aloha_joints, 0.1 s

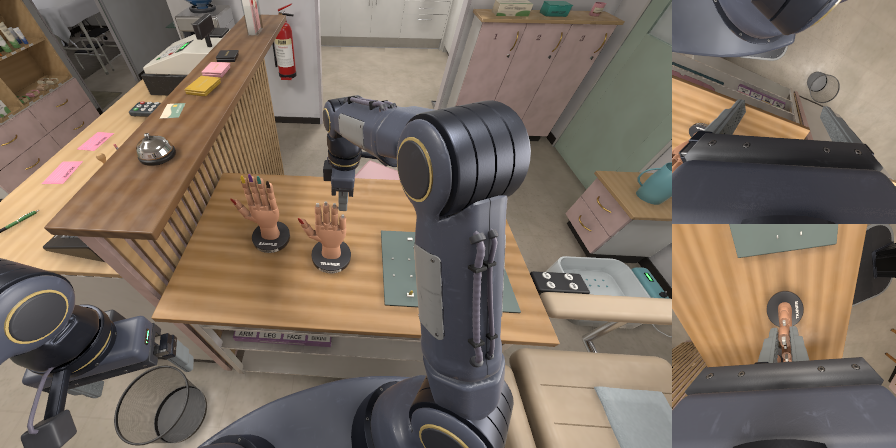R joints -33 36 -36 81 0 69 -66, 521 -175 239, 0 0 -100, -93 36 0, 16. L joints -32 -22 -6 128 -20 84 31, 221 214 292, 0 0 -100, 0 100 0, 110. Torso joints 548. Camera 47 -21 738, 63 -18 -76, -27 -96 0
[-0.558, -0.382, -0.104, 2.234, -0.352, 1.459, 0.535, 1.00, -0.582, 0.635, -0.623, 1.409, 0.007, 1.212, -1.154, 0.14, 0.548]

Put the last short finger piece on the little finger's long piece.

[-0.558, -0.382, -0.104, 2.234, -0.352, 1.460, 0.535, 1.00, -0.581, 0.640, -0.621, 1.422, 0.008, 1.195, -1.153, 0.00, 0.547]
